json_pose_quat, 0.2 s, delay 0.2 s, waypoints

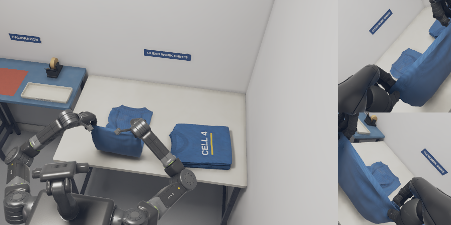R 533 -115 1086, 5 2 -100, 94 33 5, 3, tips 15 37 124, 16 55 126, 3 55 126, -13 47 122, -28 49 109. L 531 115 1085, 5 -1 -100, -95 32 -5, 0, tips 17 -49 120, 21 -60 125, 4 -57 124, -13 -53 122, -28 -55 109. Base. Camera -453 -375 2444, 65 6 -76, 14 -99 4
{"right": {"position": [0.533, -0.115, 1.086], "rotation": [0.014, 0.577, 0.816, 0.020], "gripper": 0.003, "thumb": [0.015, 0.037, 0.124], "index": [0.016, 0.055, 0.126], "middle": [0.003, 0.055, 0.126], "ring": [-0.013, 0.047, 0.122], "little": [-0.028, 0.049, 0.109]}, "left": {"position": [0.531, 0.115, 1.085], "rotation": [0.016, -0.583, 0.812, -0.019], "gripper": 0.000, "thumb": [0.017, -0.049, 0.120], "index": [0.021, -0.060, 0.125], "middle": [0.004, -0.057, 0.124], "ring": [-0.013, -0.053, 0.122], "little": [-0.028, -0.055, 0.109]}, "base": [0.000, 0.000, 0.000]}

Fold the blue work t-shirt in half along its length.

{"right": {"position": [0.592, -0.116, 1.073], "rotation": [0.017, 0.608, 0.793, 0.020], "gripper": 0.000, "thumb": [0.019, 0.067, 0.110], "index": [0.019, 0.037, 0.118], "middle": [0.004, 0.044, 0.121], "ring": [-0.013, 0.048, 0.122]}, "left": {"position": [0.590, 0.113, 1.073], "rotation": [0.017, -0.613, 0.789, -0.021], "thumb": [0.019, -0.066, 0.111], "index": [0.020, -0.042, 0.118], "middle": [0.004, -0.050, 0.121], "ring": [-0.013, -0.054, 0.122]}}
